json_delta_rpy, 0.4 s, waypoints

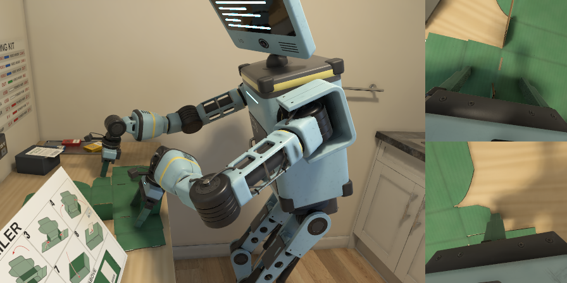R 670 -123 14, 23 5 -97, 23 -97 1, 0. L 508 145 18, 45 11 -89, 24 -97 0, 106. Base. Camera 398 982 599, -13 -93 -36, -99 10 9

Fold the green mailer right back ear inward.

{"right": {"position": {"x": 1.4, "y": 9.4, "z": 6.1}, "rotation": {"roll": 0.1, "pitch": 0.1, "yaw": 0.1}}, "left": {"position": {"x": -0.7, "y": 0.8, "z": -19.0}, "rotation": {"roll": -0.2, "pitch": -0.7, "yaw": 0.2}}}
